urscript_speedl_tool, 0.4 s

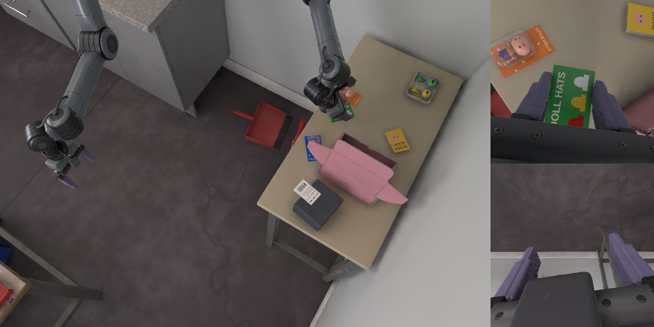R -577 1149 438, 17 97 -15, 39 7 92, 94. L 306 1188 672, 57 81 14, 23 0 -97, 53. Base. Camera 2040, -3 93 37, 100 4 0

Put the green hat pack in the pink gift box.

speedl(in_tool([0.000, 0.000, 0.000, 0.00, 0.00, 0.00]), a=5) # right
rq_move(0) # right
speedl(in_tool([0.067, 0.114, -0.108, -0.28, -0.01, 0.38]), a=5) # left
rq_move(123) # left
set_base([0.000, 0.000, 0.000])
